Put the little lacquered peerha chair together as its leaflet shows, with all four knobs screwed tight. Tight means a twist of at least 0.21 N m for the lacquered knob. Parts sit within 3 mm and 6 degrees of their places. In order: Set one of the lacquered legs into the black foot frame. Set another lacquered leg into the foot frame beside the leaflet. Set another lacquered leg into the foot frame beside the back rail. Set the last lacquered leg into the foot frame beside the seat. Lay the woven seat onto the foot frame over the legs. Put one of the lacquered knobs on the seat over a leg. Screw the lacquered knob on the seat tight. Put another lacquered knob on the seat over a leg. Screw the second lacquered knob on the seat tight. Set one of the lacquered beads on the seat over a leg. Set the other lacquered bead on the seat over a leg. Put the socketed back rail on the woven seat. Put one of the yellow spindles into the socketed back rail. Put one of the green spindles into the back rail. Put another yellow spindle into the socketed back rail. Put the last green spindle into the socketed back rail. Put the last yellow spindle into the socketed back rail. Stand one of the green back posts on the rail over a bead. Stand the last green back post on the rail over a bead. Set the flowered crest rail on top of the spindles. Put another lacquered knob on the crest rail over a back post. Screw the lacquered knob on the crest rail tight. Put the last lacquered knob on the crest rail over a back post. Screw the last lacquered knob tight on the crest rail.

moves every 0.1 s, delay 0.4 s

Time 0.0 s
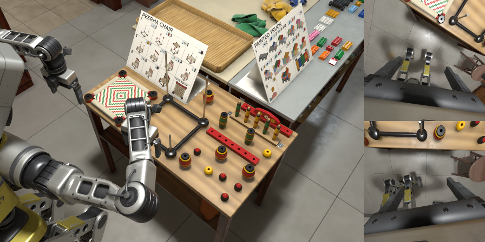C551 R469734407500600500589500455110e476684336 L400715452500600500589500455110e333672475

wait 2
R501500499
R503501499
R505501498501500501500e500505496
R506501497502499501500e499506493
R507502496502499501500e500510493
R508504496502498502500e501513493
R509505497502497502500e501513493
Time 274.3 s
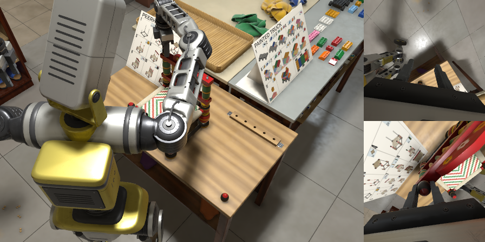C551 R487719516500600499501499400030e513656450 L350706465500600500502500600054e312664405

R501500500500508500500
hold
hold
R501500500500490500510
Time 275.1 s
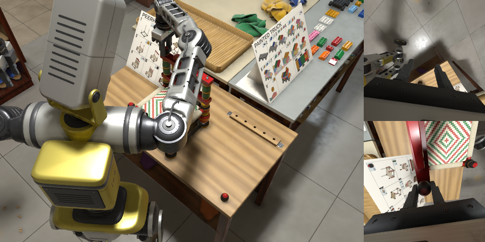C551 R487719516500600500442499418030e513656450 L350706465500600500502500600054e312664405

R501500500500446500500e502503500
R500500500500445500500
R499500500500445500500
R500501500500445500500e500502501
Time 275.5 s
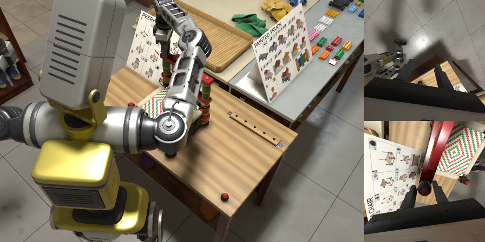C551 R487719516500600499496499400040e513657450 L350706465500600500502500600054e312664405

R500501500500445500500
R499500500500445500500
R500500500500446500500
R500500500500446500500e501502500
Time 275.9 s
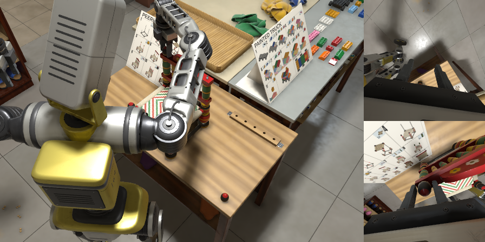C551 R487719517500600500569500427040e514658450 L350706465500600500502500600054e312664405

R500500500500445500500
R500499500500445500500
R501500500500446500500e500501501
R500500500500446500500
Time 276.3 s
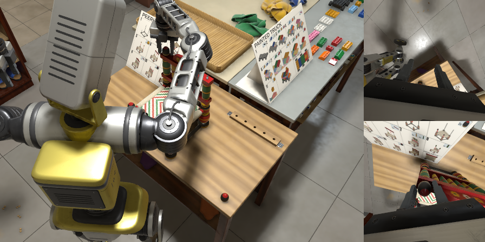C551 R487719517500600500600500498040e514660450 L350706465500600500502500600054e312664405

R499500500500445500500
R500501500500445500500e500501500
R501500500500445500500
R500499500500445500500
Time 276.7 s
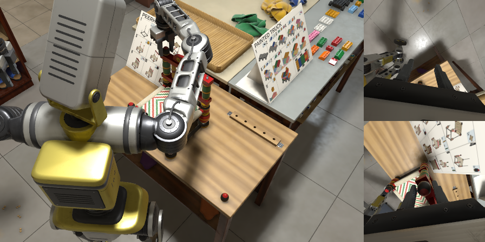C551 R487719517500600500571500571040e515660450 L350706465500600500502500600054e312664405

R500500500500447500500
R500501500500454500500
R500500500500463500500e500498499
R500500500500479500500
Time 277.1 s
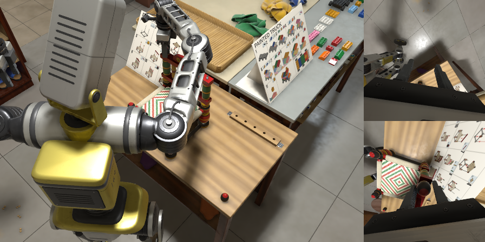C551 R487719517500600499498500600040e515661450 L350706465500600500502500600054e312664405

hold
R500500500500499500500
hold
hold
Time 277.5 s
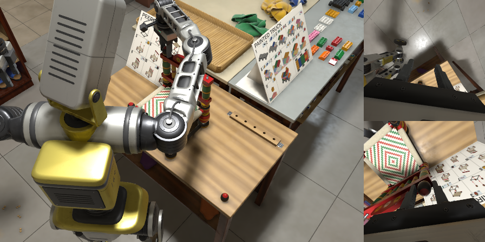C551 R487719517500600499440500580040e515661450 L350706465500600500502500600054e312664405

R500500500500510500460
R500500500500521500500
R500500500500535500500
R500500500500547500500
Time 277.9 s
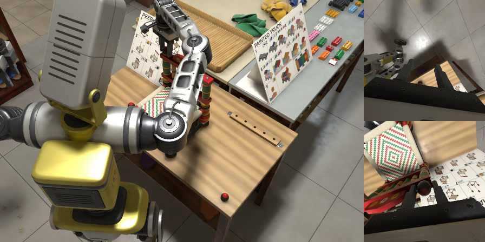C551 R487719517500600499438501579040e515661450 L350706465500600500502500600054e312664405

R500500500500554500500e500498500
R500500501500555500500
R500500501500555500500
R500500501500555500500e498495500
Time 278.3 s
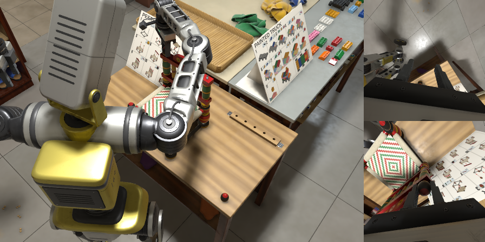C551 R487719516500600499481501598030e515662450 L350706465500600500502500600054e312664405

R500500501500555500500
R500500501500555500500
R500500501500555500500
R500500501500554500500e498497501
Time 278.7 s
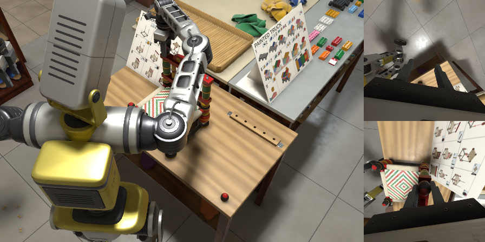C551 R487719516500600500558501581030e515660450 L350706465500600500502500600054e312664405

R500500501500554500500
R500500501500555500500
R501500501500555500500e498495500
R501500501500555500500
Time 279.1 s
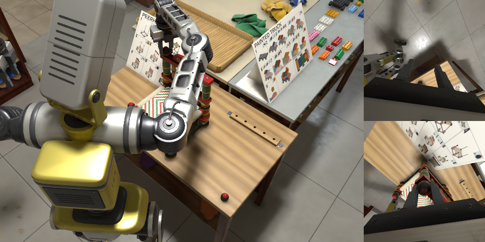C551 R487719516500600500599500515030e514659450 L350706465500600500502500600054e312664405

R501500501500555499500
R501500501500555499500
R501500501499555500500e496496500
R501500501499555500500
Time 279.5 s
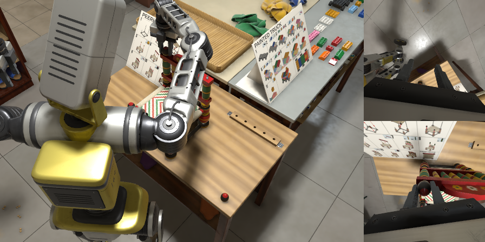C551 R487719516499600500580500440030e514658450 L350706465500600500502500600054e312664405

R501500501500555499500
R501500501500554499500
R501500501500547499500
R501500501500537500500e497495500
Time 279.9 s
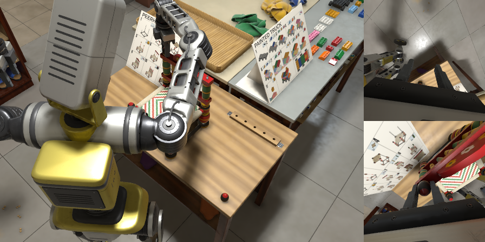C551 R487719516499600499512500401030e513657450 L350706465500600500502500600054e312664405

R501500500500521500500
hold
hold
hold
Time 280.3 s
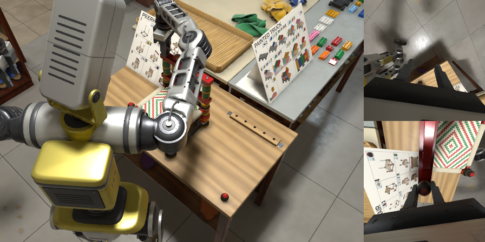C551 R487719516500600500447500415030e513656450 L350706465500600500502500600054e312664405

R501500500500491500510
R501500500500479500500
R501500500500464500500
R500500500500452500500
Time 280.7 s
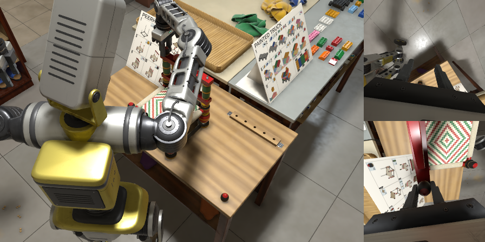C551 R487719516500600500442500419030e513655450 L350706465500600500502500600054e312664405

R500500500500447500500e499502502
R499501500500446500500
R499500500500445500500
R500500500500445500500
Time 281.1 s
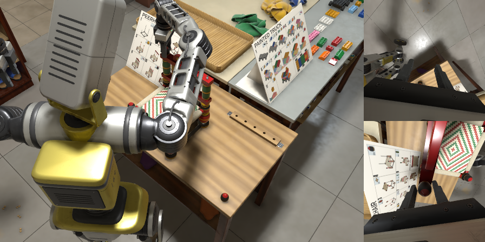C551 R487719517500600500486500401040e513657450 L350706465500600500502500600054e312664405

R500500500500445500500e500501500
R500500500500445500500
R499500500500445500500
R500500500500446500500
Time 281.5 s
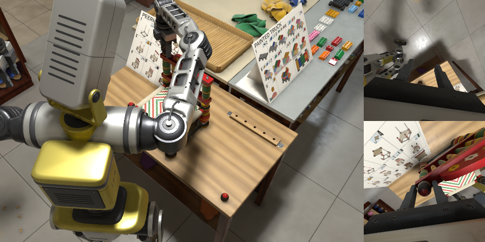C551 R487719517500600500561500421040e514658450 L350706465500600500502500600054e312664405

R500500500500446500500e500502501
R500500500500445500500
R500500500500445500500
R500501500500445500500e501503500
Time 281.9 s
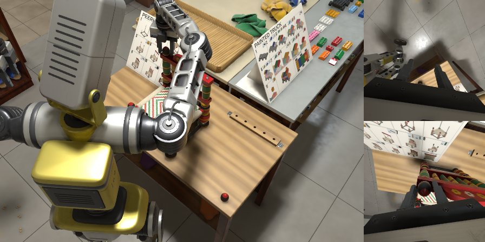C551 R487719517500600500599500489040e514659450 L350706465500600500502500600054e312664405

R500500500500445500500
R500500500500445500500
R500500500500446500500e500501500
R500500500500446500500
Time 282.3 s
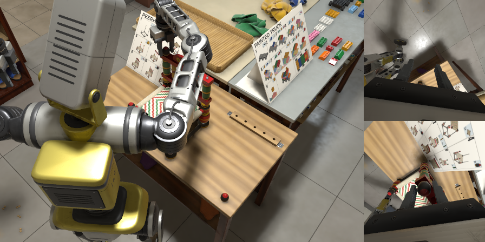C551 R487719517500600500577500564040e514661450 L350706465500600500502500600054e312664405

R500499500500445500500
R500500500500446500500e500501500
R501500500500454500500
R500500500500463500500
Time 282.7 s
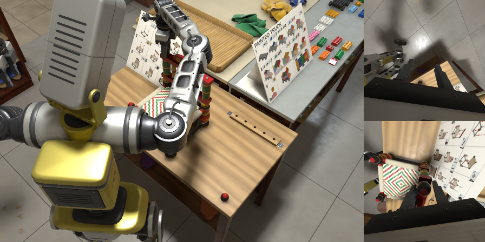C551 R487719517500600500508500600040e515661450 L350706465500600500502500600054e312664405

R500500500500479500500
R500500500500493500500
hold
hold
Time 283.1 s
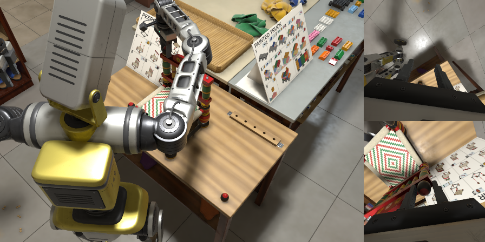C551 R487719517500600499443501582040e515662450 L350706465500600500502500600054e312664405

R500500500500509500460
R500500500500521500500
R500500500500536500500e499496500
R500500500500547500500
